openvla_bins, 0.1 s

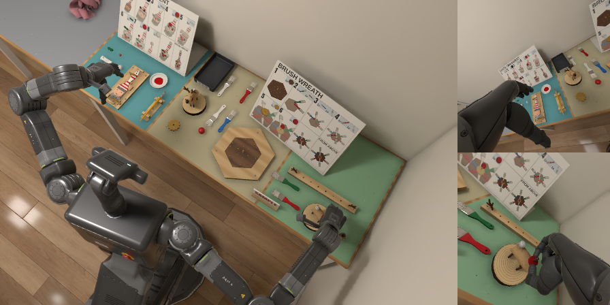R 364 250 1338, 3 33 94, 56 -79 26, 7, tips 17 31 107, 18 62 108, 6 44 64, -10 42 57, -21 41 52. L -405 -225 1223, 0 37 93, -37 86 -35, 96, tips 15 12 123, 21 -106 124, 4 -106 125, -13 -107 122, -28 -104 102. Base. Camera 1419, 0 -38 -93

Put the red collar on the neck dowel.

128 128 128 128 128 128 19 128 127 128 128 130 128 128 128 128 128 128 128 128 128 128 128 128 128 128 128 128 255 128 128 128 128 128 128 128 128 128 128 128 128 128 128 128 128 128 128
